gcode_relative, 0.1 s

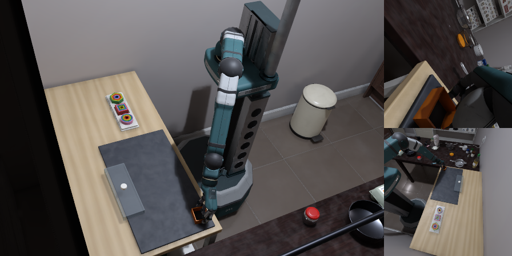R 458 581 834, 35 -5 -94, 16 99 1, 39, tips 15 8 125, 15 81 126, 6 43 73. Base. Camera 1026 1269 2287, -37 -57 -73, -89 43 12

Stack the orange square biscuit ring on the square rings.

G91 G1 X0.0 Y0.0 Z0.0 A0.9 B3.7 C-4.6 S23.8
M100 (middle) 0.0 0.0 -1.3
